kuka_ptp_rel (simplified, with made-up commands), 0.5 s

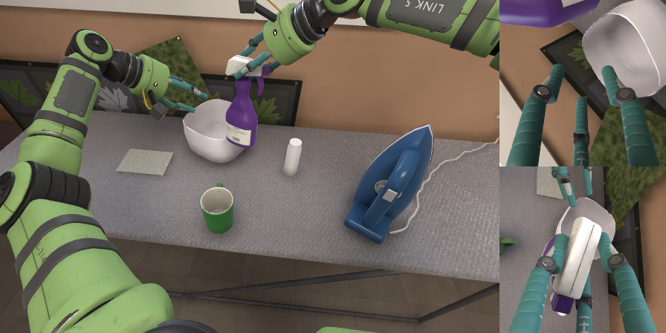R joints 116 -10 -110 48 -40 44 -83, 592 228 338, 30 68 -67, 64 37 67, 37. L joints 68 56 -41 61 107 -80 44, 619 359 240, 47 -64 -62, -50 39 -78, 47. Torso joints 800. Camera 95 170 573, 68 6 -73, 11 -99 2

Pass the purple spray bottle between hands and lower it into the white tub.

R: PTP_REL {A1 1.14, A2 -3.32, A3 -3.40, A4 -5.50, A5 -0.31, A6 2.15, A7 8.42}
R: GRIP(0.0)
L: PTP_REL {A1 0.96, A2 -4.49, A3 -4.91, A4 -6.70, A5 -14.69, A6 14.48, A7 -7.44}
L: GRIP(47.6)
